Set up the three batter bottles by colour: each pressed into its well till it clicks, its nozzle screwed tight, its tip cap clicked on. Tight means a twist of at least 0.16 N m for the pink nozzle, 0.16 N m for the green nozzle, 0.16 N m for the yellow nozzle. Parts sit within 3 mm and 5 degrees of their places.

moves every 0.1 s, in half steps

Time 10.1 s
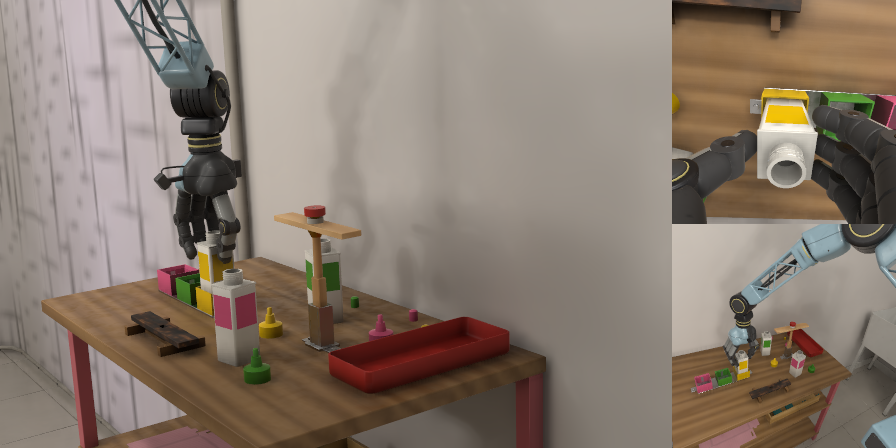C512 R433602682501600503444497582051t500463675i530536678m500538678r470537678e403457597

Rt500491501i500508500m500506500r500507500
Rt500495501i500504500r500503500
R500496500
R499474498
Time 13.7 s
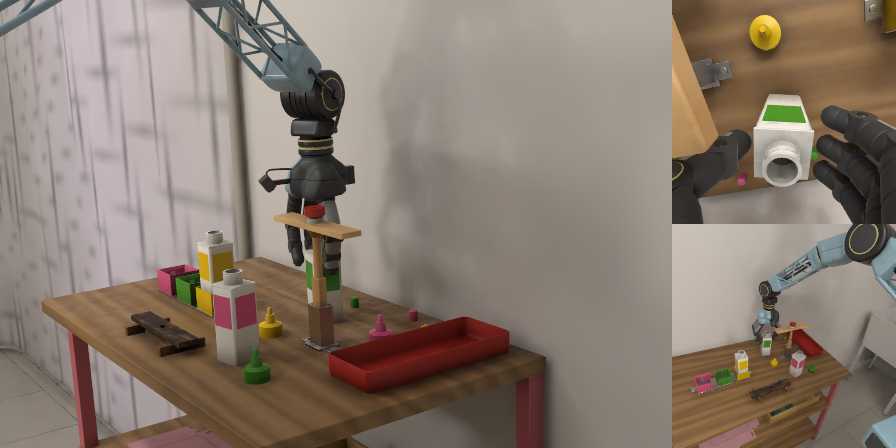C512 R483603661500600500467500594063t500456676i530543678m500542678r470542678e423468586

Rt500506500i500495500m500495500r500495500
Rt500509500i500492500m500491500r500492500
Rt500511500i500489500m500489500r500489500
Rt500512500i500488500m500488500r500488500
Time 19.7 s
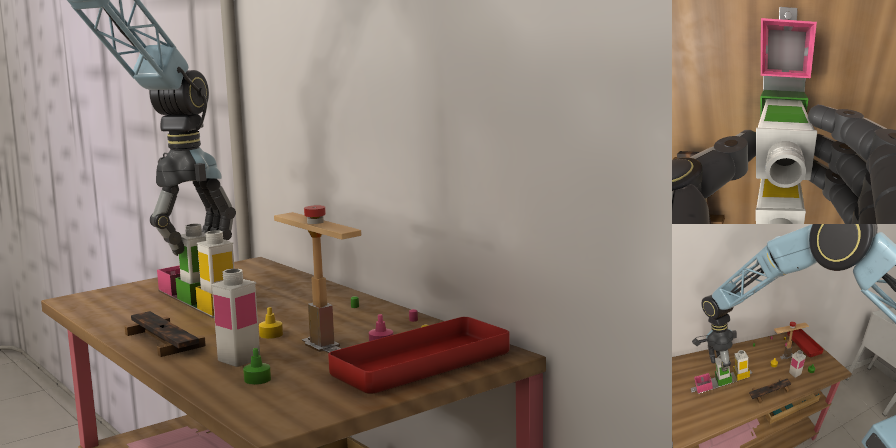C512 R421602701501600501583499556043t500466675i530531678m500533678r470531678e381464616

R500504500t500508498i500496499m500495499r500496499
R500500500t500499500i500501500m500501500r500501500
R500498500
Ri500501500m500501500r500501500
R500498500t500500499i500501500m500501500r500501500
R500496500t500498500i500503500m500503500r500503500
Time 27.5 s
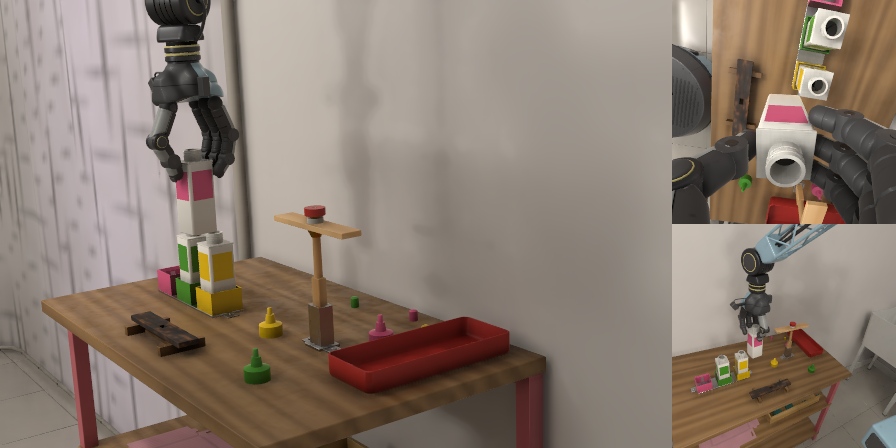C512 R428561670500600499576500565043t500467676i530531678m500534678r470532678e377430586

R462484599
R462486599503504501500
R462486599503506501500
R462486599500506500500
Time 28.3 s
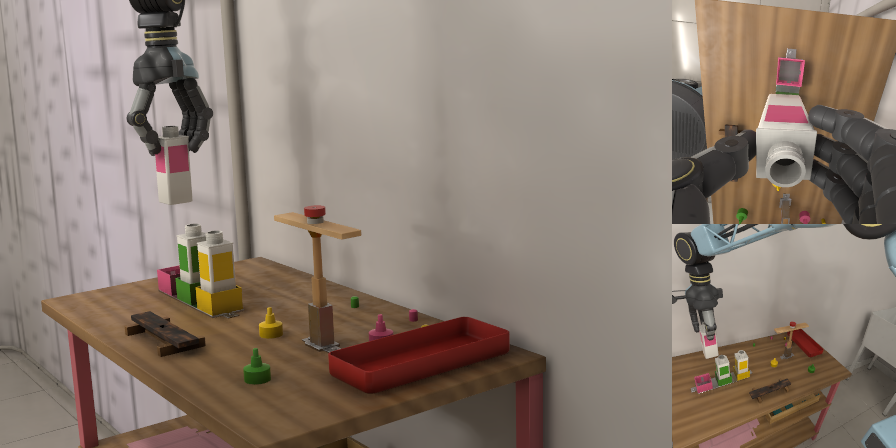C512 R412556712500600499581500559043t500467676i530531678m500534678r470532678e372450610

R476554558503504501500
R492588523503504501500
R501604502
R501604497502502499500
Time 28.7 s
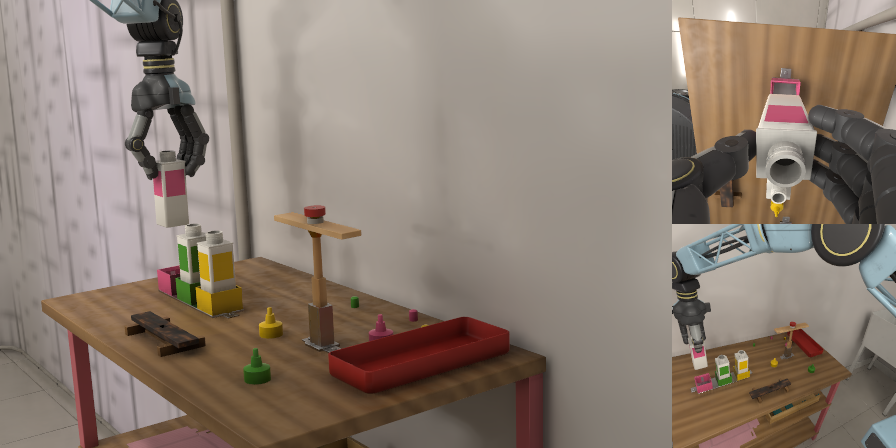C512 R409572719500600500582500557043t500467676i530531678m500534678r470532678e372461618

R500590500
R501570497500502500500
R501538497
hold
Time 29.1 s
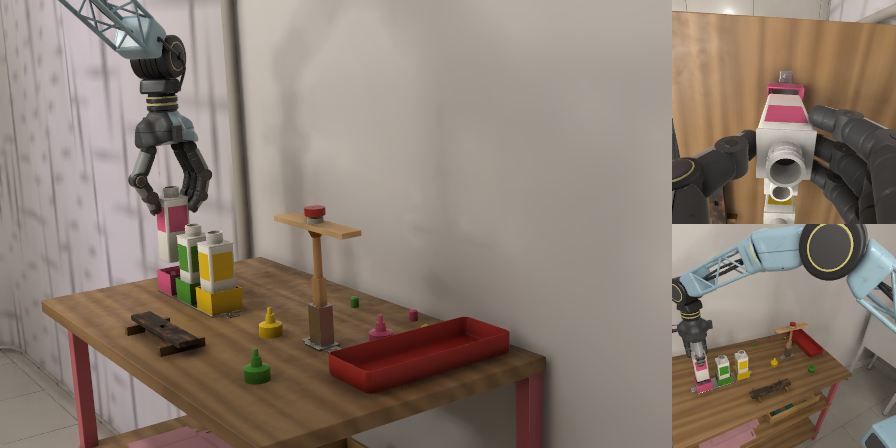C512 R409587719500600499583501556043t500467676i530531678m500534678r470532678e373468621

R500498500502500499500
hold
hold
R502510499
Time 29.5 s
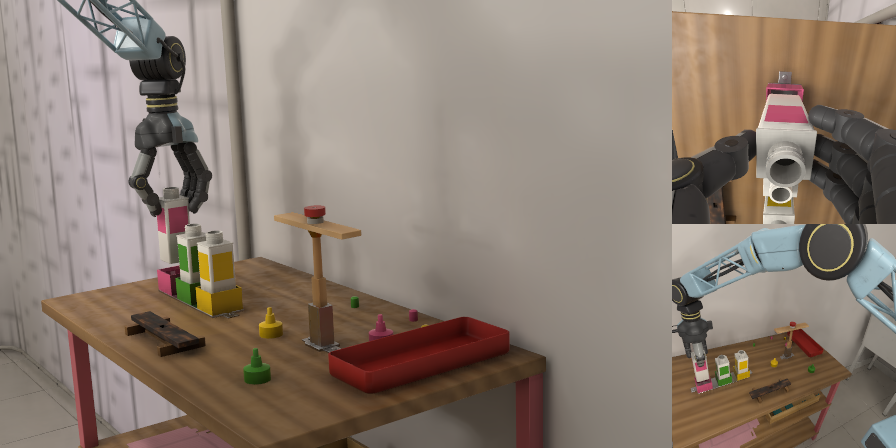C512 R409587719500600500583500556043t500467676i530531678m500534678r470532678e373467621

R502520499
R500526500
R500522500502500499500
R500524500
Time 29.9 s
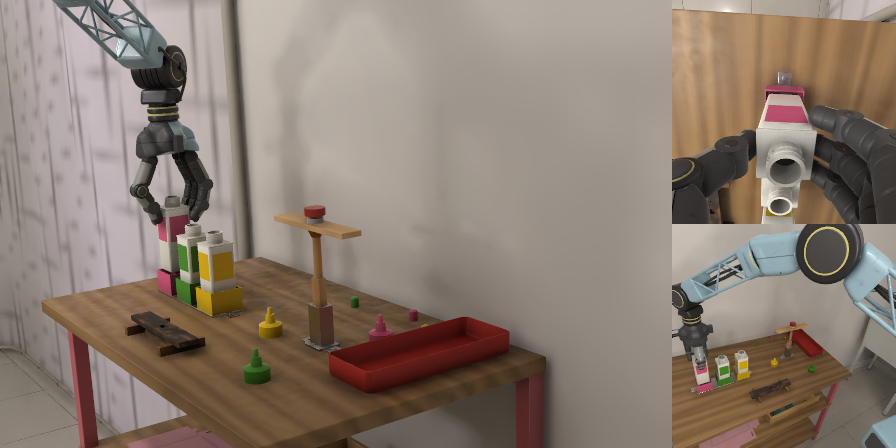C512 R409592720500600500583500556043t500467676i530531678m500534678r470532678e373469622

R499530498
R500536500
R500536500
R500528500
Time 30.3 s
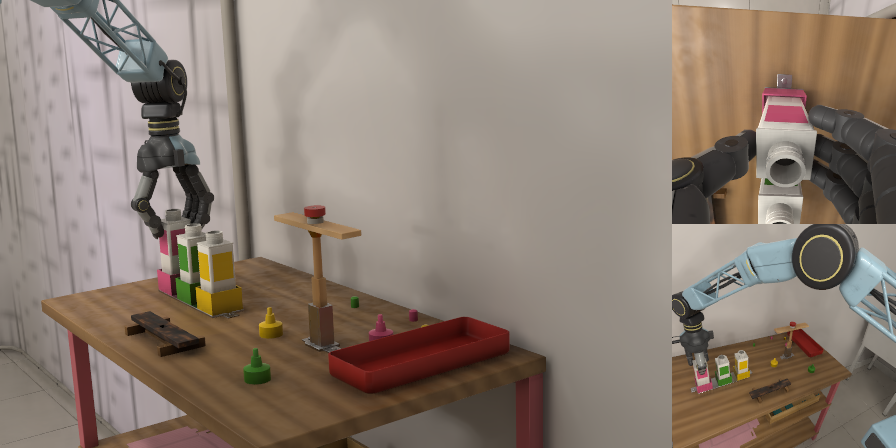C512 R409599720501600500583499556043t500467676i530531678m500534678r470532678e374473624

R499522498
R499518498
R499518498
R499520498
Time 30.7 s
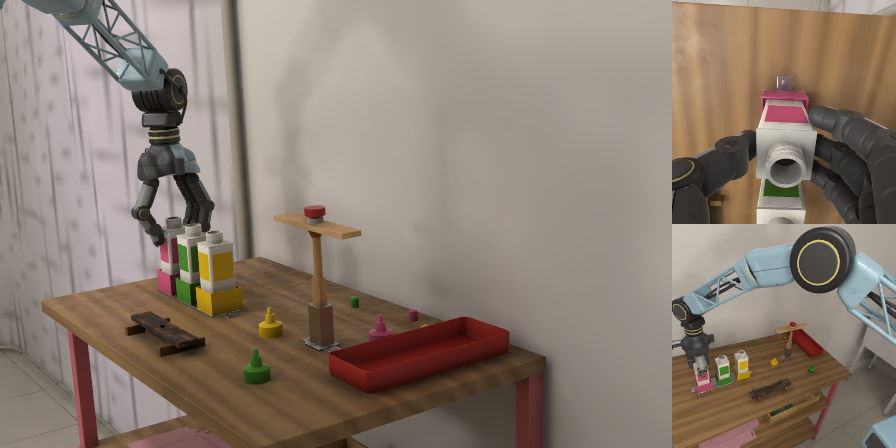C512 R409602719501600501583499556043t500467675i530531678m500534678r470532678e374475625

R501524497
R501524497
R499522498
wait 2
R500516500
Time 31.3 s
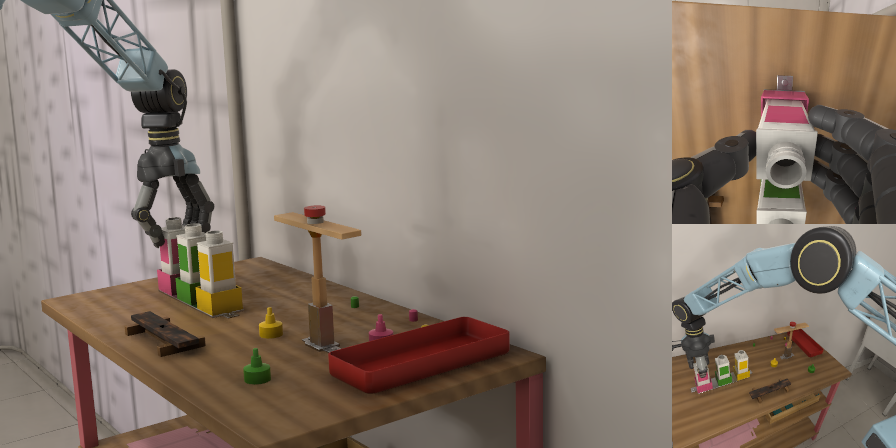C512 R409602719501600501583499556043t500467675i530531677m500534678r470532678e374475625

R500508500t500522493i500489497m500487497r500488497
R500504500t500507498i500496499m500496499r500496499
R500500500t500499500i500501500m500501500r500501500
R500498500
R500498500i500501500m500501500r500501500
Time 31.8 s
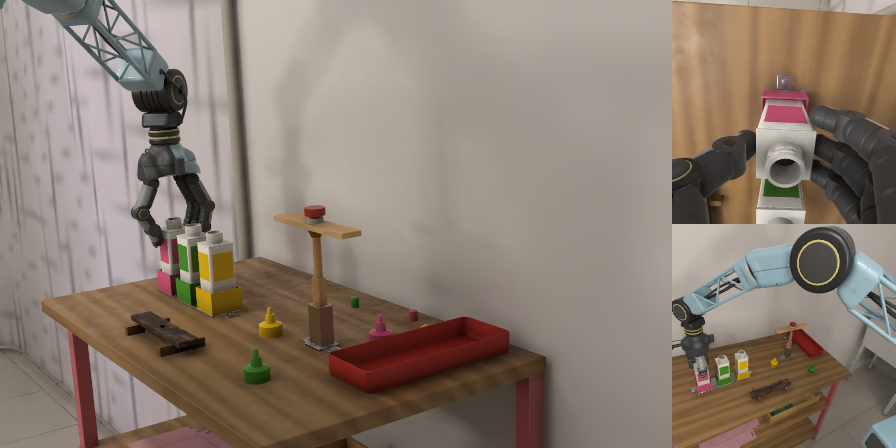C512 R409602719501600501583499556048t500464676i530533678m500536678r470534678e374475625

R500498500t500500499i500501500
Rt500498500i500503500m500503500r500503500
R500498500t500493500i500508500m500507500r500507500
Rt500489500i500511500m500509500r500511500
Rt500491500i500508500m500506500r500507500
Rt500495500
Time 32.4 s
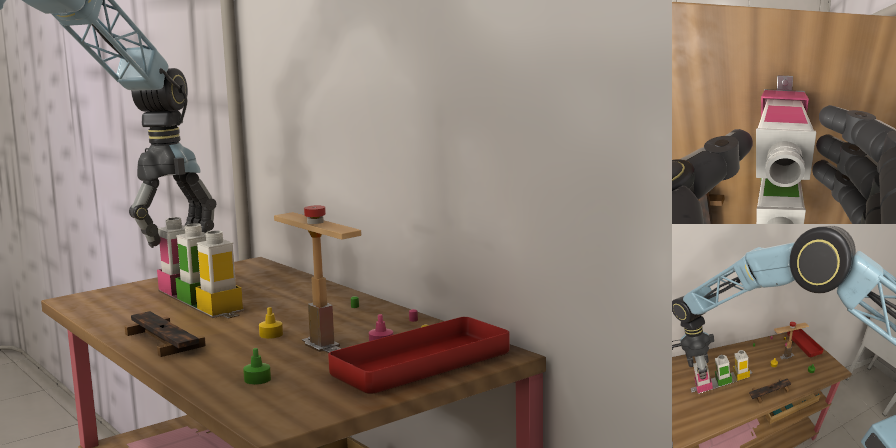C512 R409602719501600501583499556064t500456675i530542678m500543678r470543678e374475625

R500496500
R499478498
R499456498
R499444498
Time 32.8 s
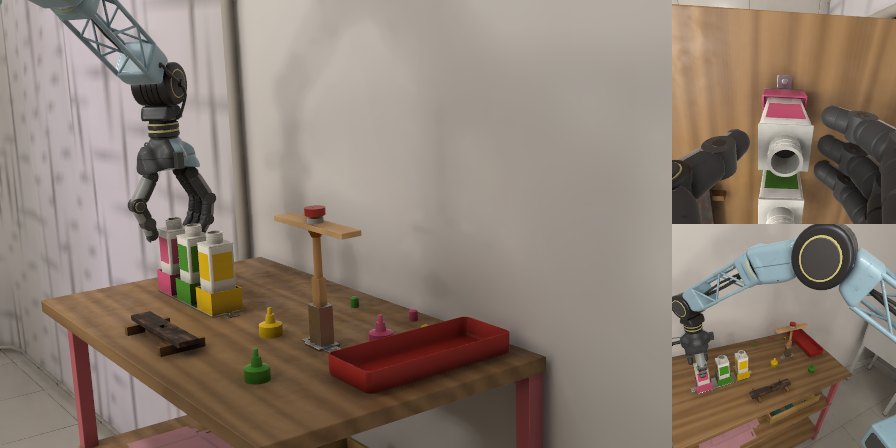C512 R409598719501600501583499556065t500454675i530543678m500544678r470543678e374472624

R502448499498500501500
R502470499
hold
hold
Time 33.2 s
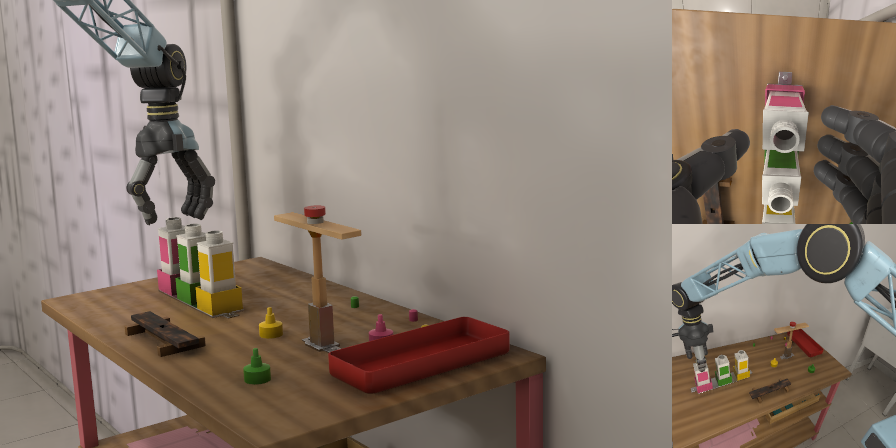C512 R409591719500600500583500556065t500454675i530543678m500544678r470543678e373469622

R500498500
hold
hold
R500500500t500497502i500505501m500502501r500505501
Rt500486504i500521502m500514503r500519502
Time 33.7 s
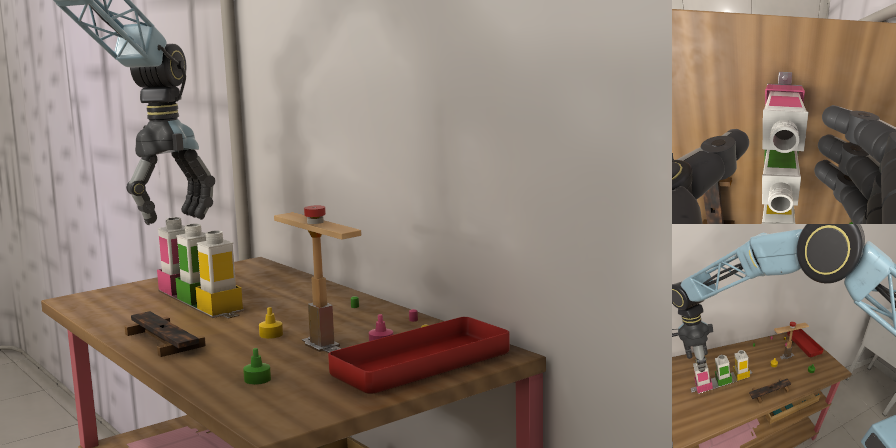C512 R409590719500600500583500556069t500453676i530546678m500545679r470546679e373469622

Rt500469504i500547499m500530503r500554495
Rt500460500i500565486m500540500r500562488
Rt500469498i500553482m500533497r500557479
Ri500535481r500532482
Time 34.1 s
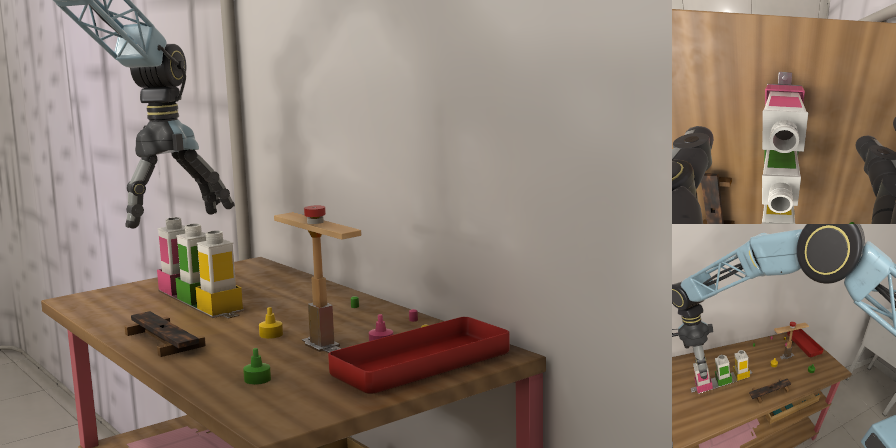C512 R409591719500600500583500556148t500415678i530612667m500586680r470613666e373469622

Rt500489497i500518487r500517487
Rt500494498
hold
R503500494t500502499m500497499
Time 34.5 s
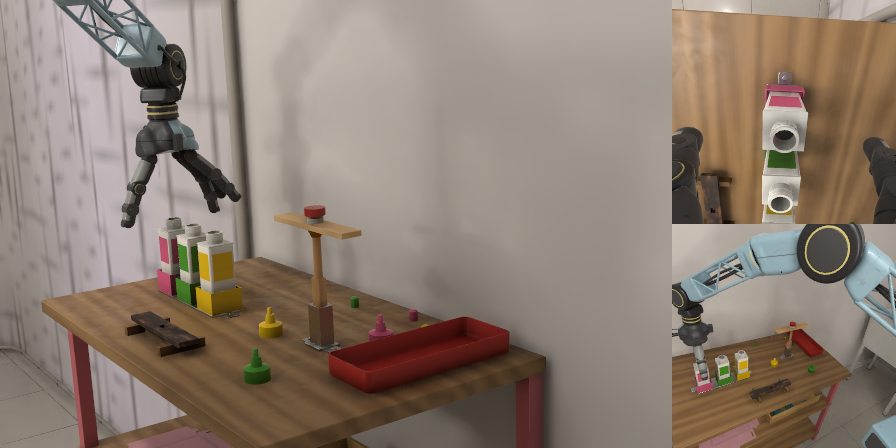C512 R409591719500600500583500556152t500408676i530624657m500590678r470624657e373469622

R509500484500498500500t500506499m500494499
R517498473497496499500t500509500m500491500
R523498463497496499500t500510500m500491500
R529498456496494497500t500510500m500490500
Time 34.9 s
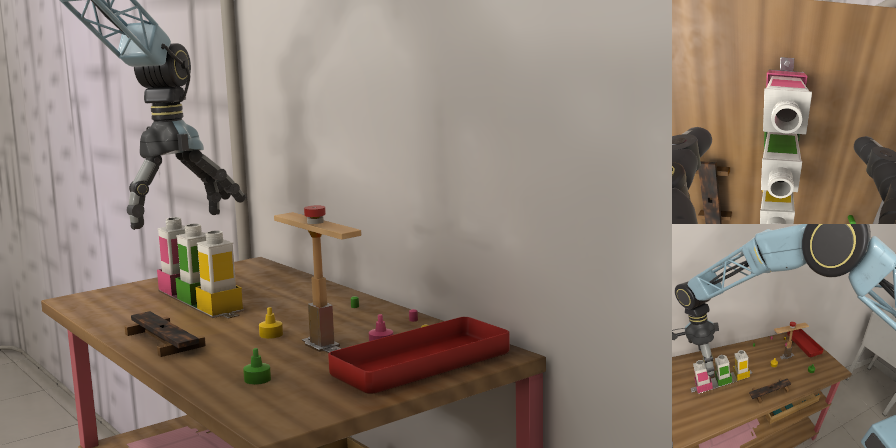C512 R413591713501600499581500558136t500419677i530624657m500579678r470624657e375466620

R532500449496494497500t500508500m500489500
R532498449496492497500t500507499m500489499
R533498446494492497500t500506499m500489500
R533498446494490497500t500506499m500489500
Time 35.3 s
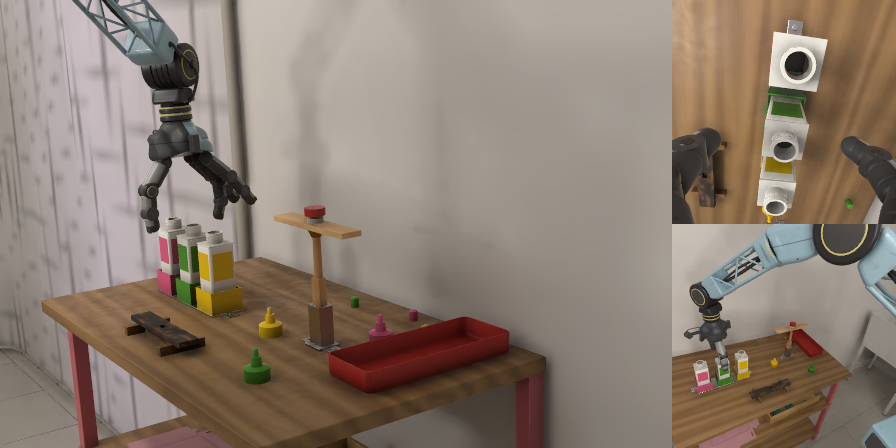C512 R419590702504600496578500563114t500427676i530624657m500565678r470624657e377461616

R534498448494490497500t500507499m500489500
R533500446494490494500t500508500m500489500
R532498449494490494500t500509500m500488500
R531498447493488495500t500509500m500488500
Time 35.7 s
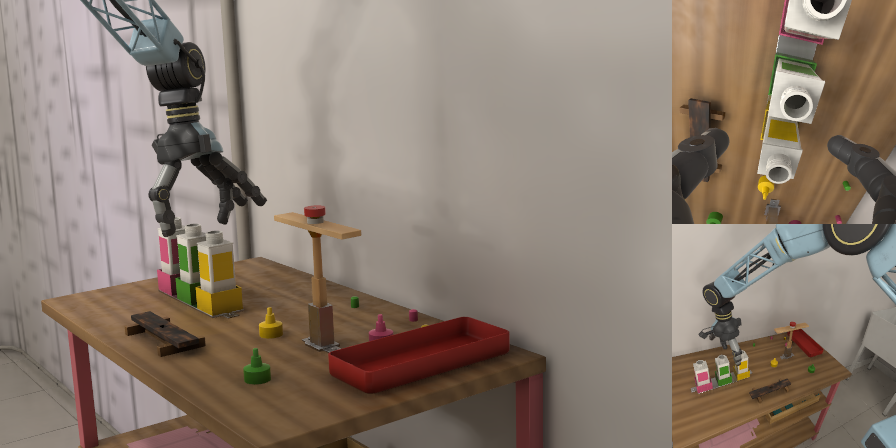C512 R426590692508599493573500569092t500436676i530624657m500552678r470624657e379456612

R536498447493488495500t500509500m500488500
R534500448493488495500t500509500m500489500
R531498447494488494500t500509500m500495500
R531500447494488494500t500509500m500496500
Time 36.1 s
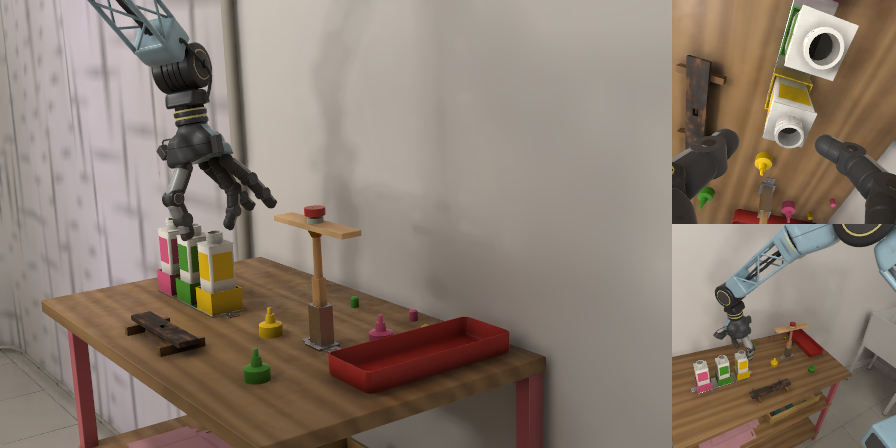C512 R433590681512599489566500575072t500445676i530624657m500541678r470624657e380452608

R533498446494488494500t500510500
R531498447494488492500t500511500m500498500
R531498447494488492500t500503500m500494499r500500501
R532500449494490494500t500515497i500496503m500474493r500497503
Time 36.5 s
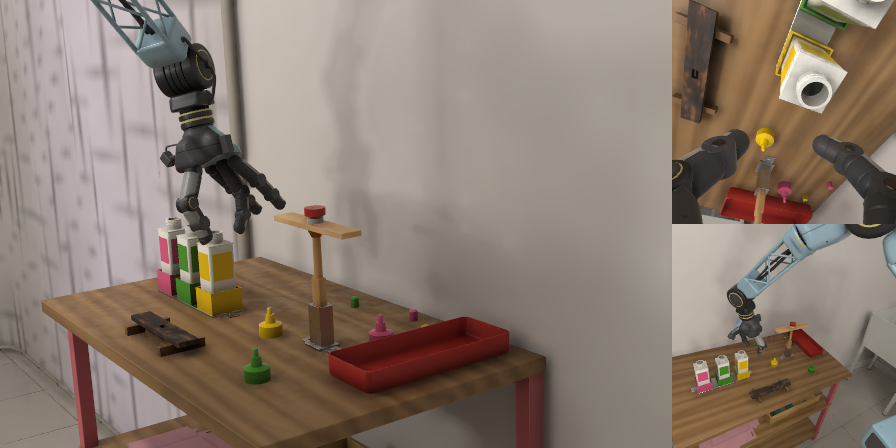C512 R440590670518597487559500581059t500454676i530624657m500536678r470625657e380448604

R534504448494490494500t500502500i500500499m500501500r500500501
R532514449494490494500t500504500i500501499m500507501
R526526455494488494500t500499501m500514503
R524536460496490493500
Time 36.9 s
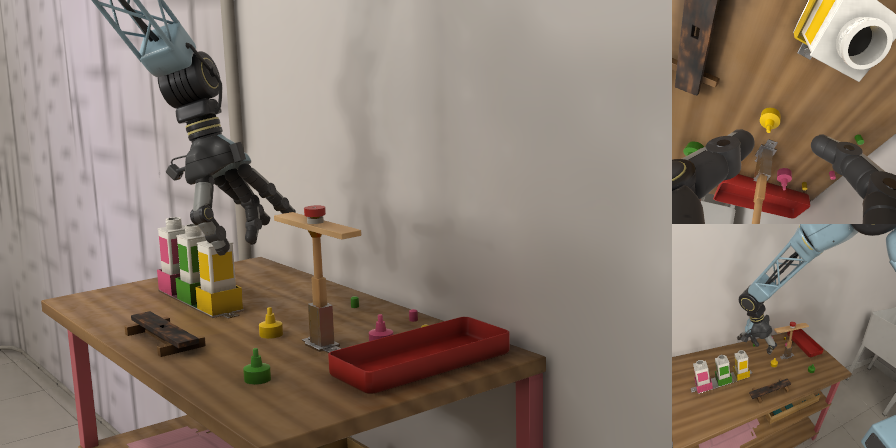C512 R447594660523596485553500585055t500459675i530625657m500538678r470624657e381446602

R522544464497490495500
R521546466497490495500
R521548466497492495500
R518546470497492495500
